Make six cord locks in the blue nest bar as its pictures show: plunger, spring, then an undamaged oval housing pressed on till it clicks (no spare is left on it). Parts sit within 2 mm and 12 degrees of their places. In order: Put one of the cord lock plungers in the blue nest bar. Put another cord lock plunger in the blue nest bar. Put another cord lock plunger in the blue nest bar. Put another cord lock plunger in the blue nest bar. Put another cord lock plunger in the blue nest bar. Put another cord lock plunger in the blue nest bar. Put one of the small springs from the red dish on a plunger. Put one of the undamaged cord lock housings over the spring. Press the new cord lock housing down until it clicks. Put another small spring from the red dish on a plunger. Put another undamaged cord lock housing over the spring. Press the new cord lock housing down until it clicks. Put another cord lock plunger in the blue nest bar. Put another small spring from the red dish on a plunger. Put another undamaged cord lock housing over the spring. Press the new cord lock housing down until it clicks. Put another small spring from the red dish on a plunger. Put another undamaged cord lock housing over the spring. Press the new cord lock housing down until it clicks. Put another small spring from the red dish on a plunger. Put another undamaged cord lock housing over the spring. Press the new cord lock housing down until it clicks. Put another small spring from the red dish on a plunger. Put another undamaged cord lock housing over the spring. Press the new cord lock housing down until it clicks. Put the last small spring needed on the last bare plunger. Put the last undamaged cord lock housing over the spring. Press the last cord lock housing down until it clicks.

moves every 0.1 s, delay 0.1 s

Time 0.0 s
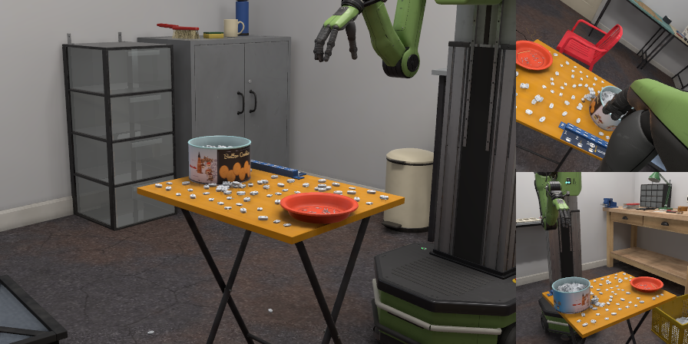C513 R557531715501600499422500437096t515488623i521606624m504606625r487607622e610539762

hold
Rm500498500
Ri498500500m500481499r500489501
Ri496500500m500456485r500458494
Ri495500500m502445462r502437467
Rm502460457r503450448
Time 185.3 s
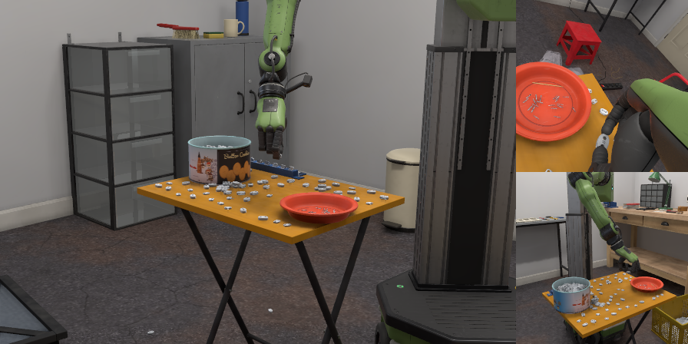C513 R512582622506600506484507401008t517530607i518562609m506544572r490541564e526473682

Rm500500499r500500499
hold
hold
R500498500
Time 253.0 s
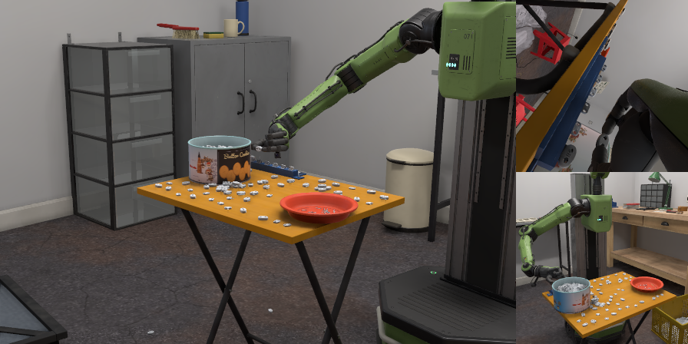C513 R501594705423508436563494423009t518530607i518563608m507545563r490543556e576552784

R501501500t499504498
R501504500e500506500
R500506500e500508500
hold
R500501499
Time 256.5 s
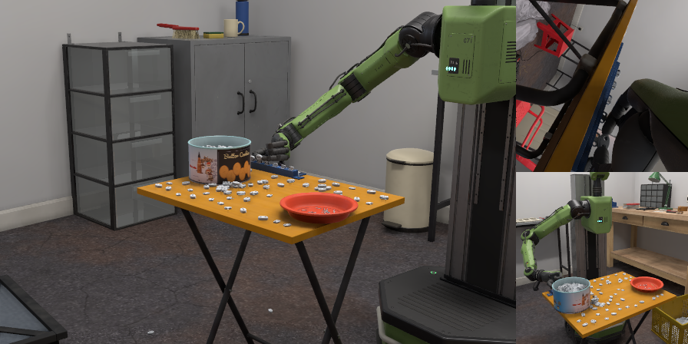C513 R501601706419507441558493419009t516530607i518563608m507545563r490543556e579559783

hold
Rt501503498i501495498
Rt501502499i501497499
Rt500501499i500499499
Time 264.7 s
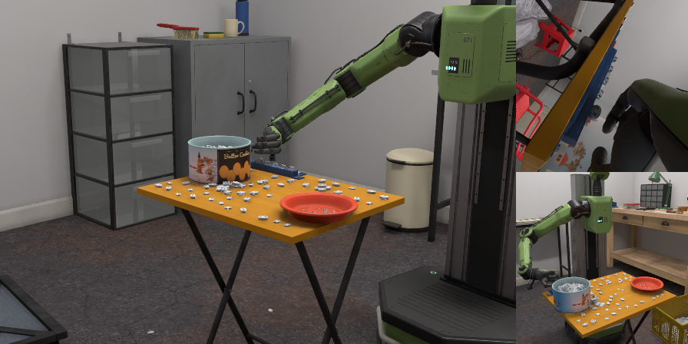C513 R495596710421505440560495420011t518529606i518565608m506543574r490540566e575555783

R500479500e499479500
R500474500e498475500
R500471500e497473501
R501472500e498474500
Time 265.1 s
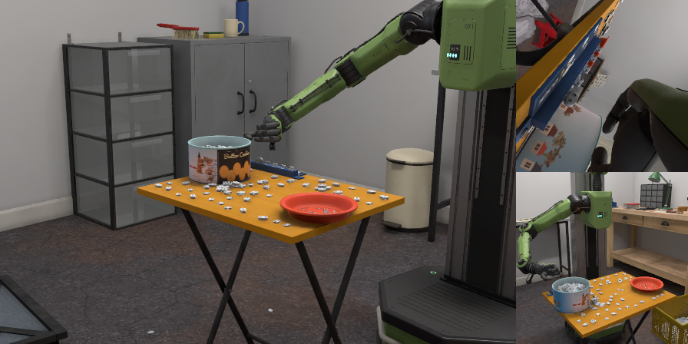C513 R495586710421505439561495421011t518529606i518565608m506543574r490540566e575547783

R502474500e499476500
R502476501e500477500
R502476501e500477500
R501475501e499477500
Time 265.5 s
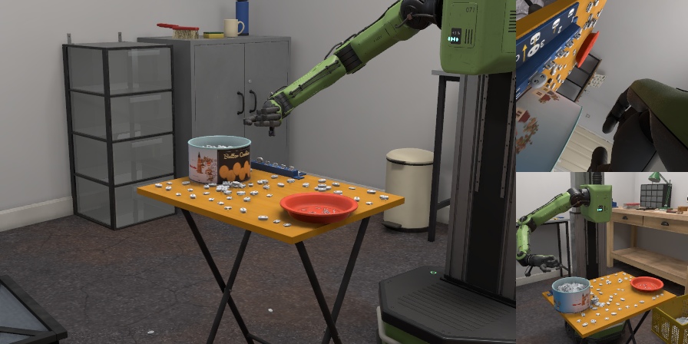C513 R495576710421505438561495421011t518529606i518565608m506543574r490540566e575536783

R501475500e499477500
R501476500e500477500
R502477500e501478500
R502482501e502480500
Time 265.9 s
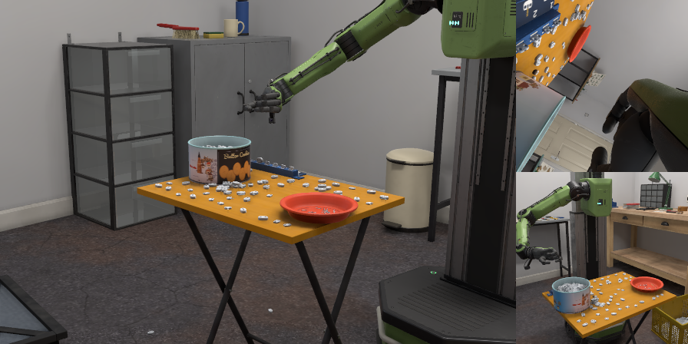C513 R495566710421505439561495421011t518529606i518565608m506543574r490540566e575526783

R502488501e502487500
Re501495500
hold
hold
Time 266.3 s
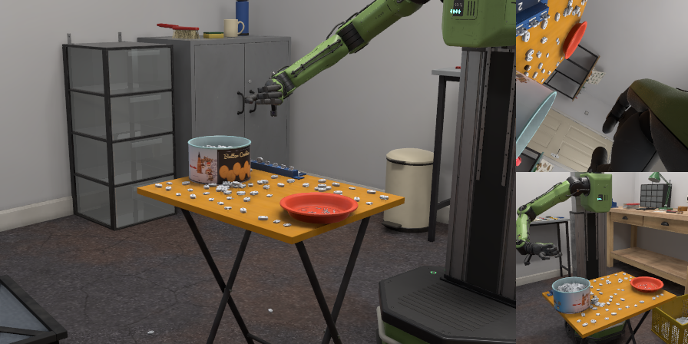C513 R496562710420505440560495420011t518529606i518565608m506543574r490540566e576520783

hold
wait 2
R500499499 B500500501
B500500507
R500500499 B500500517
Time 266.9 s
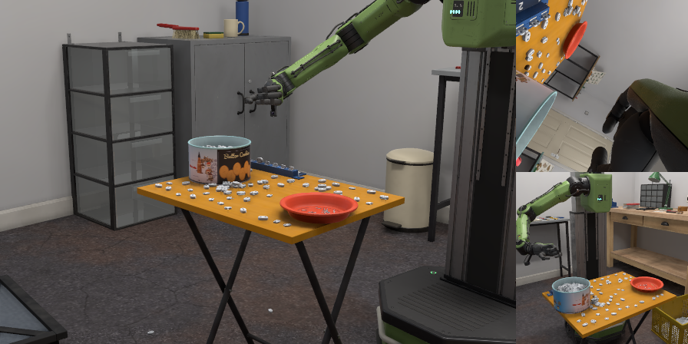C513 R496562710421505440560495420011t518529606i518565608m506543574r490540566e576520783

B500500528
B500500537
R500499499 B500500545
B500500552
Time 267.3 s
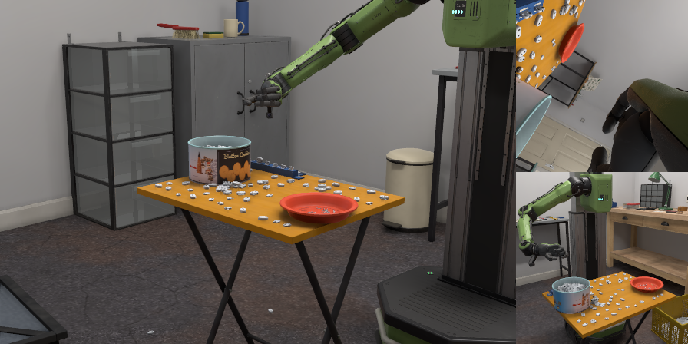C513 R495562698425505434566495425011t518529606i518565608m506543574r490540566e569520777

R500499499 B500500559
B500500566
R500500499 B500500571
R501500499 B500500576
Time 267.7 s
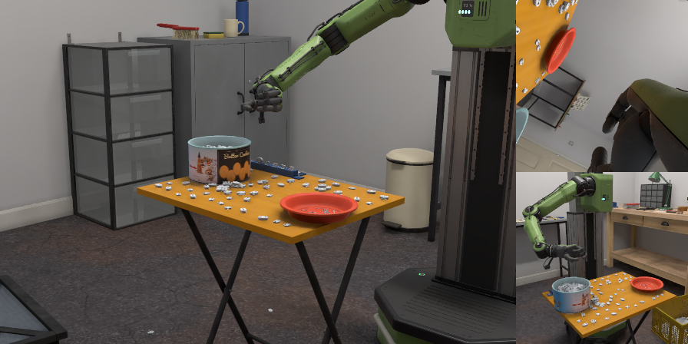C513 R497562671437505422578495437011t518529606i518565608m506543574r490540566e557520761

B500500579
B500500582
B500500583
B500500584
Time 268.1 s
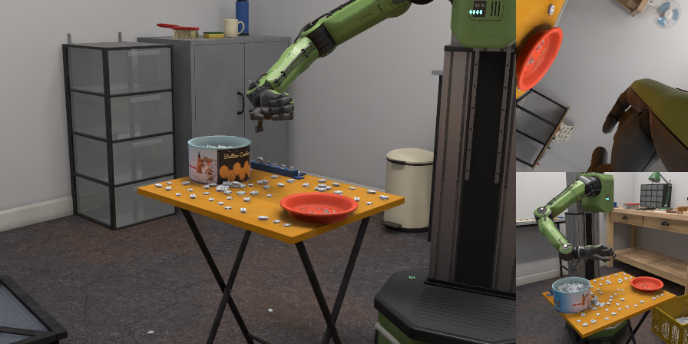C513 R507562635457505410590495457011t518529606i518565608m506543574r490540566e544520737

B500500583
B500500581
B500500578
B500500574
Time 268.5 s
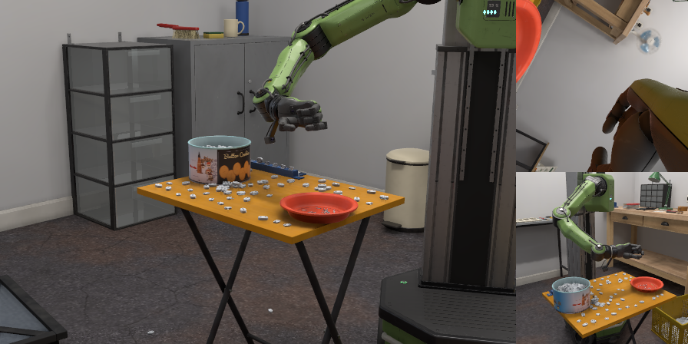C513 R525562601480505402598495480011t518529606i518565608m506543574r490540566e537520709

B500500569
B500500563
B500500557
B500500549
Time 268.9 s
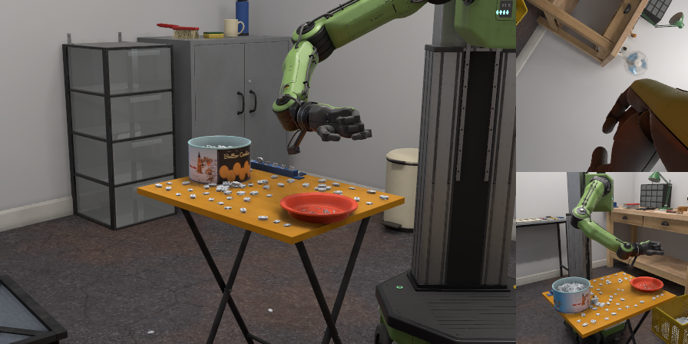C513 R547562577501505400600495501011t518529606i518565608m506543574r490540566e536520685

B500500542
R499500500 B500500533
B500500524
B500500514
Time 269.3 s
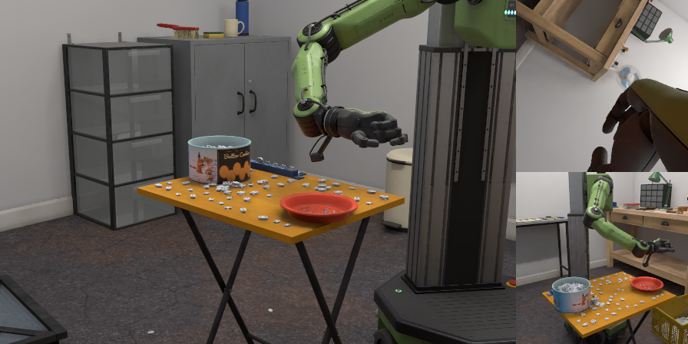C513 R563562564514505401599495513011t518529606i518565608m506543574r490540566e539520670

R499500501
hold
R500500500
hold
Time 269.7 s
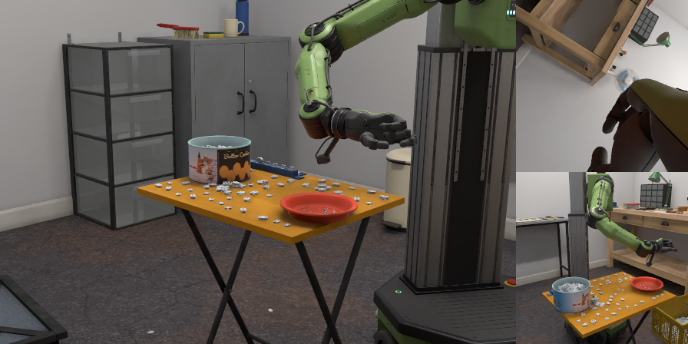C513 R566562562516505401599495516011t518529606i518565608m506543574r490540566e539520667

hold
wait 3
R500501500501501500500
R501506497505504497500
R502511494511508494500
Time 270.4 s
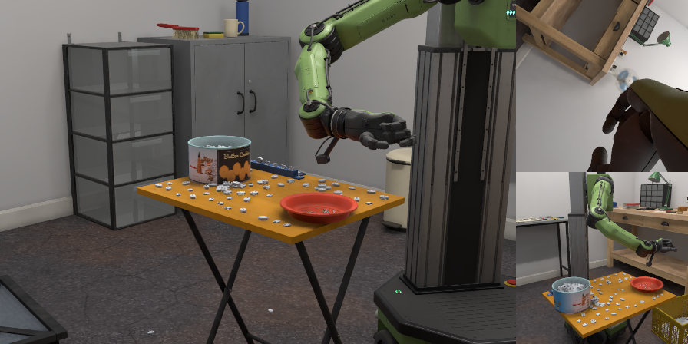C513 R566562562516506401599495515011t518529606i518565608m506543574r490540566e539520667

R503517491517513491500
R503521490521516489500
R503522491522519488500
R502520494522520487500
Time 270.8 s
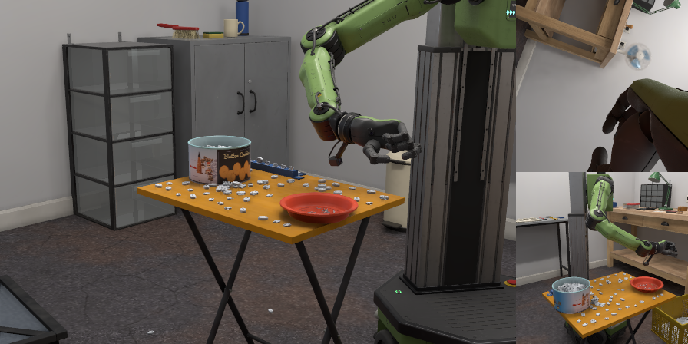C513 R566569559501527404598481496011t518529606i518565608m506543574r490540566e541523668

R501518497521520487500
R499516500520521487500
R498514503519522486500
R498513506518523486500
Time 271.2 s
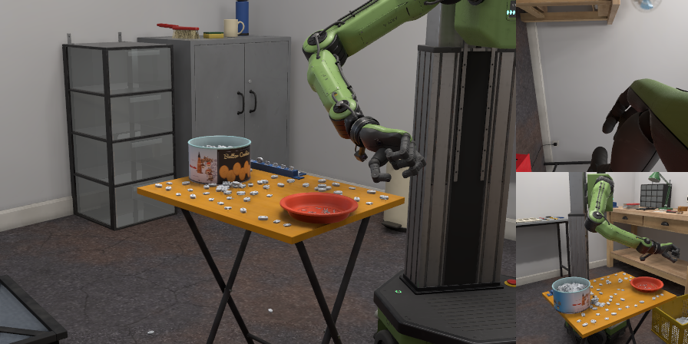C513 R566579558482556419586470460011t518529606i518565608m506543574r490540566e542525670

R497512509517523487500
R496510512516524487500
R496509515514525487500
R495508518513526487500
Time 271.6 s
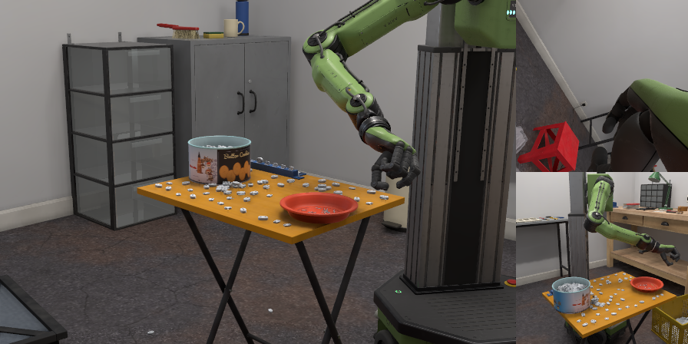C513 R564585562473578444560468426011t518529606i518565608m506543574r490540566e542525671

R495508521512527487500
R494507524511528488500
R494506526509529489500
R493506528508529489500
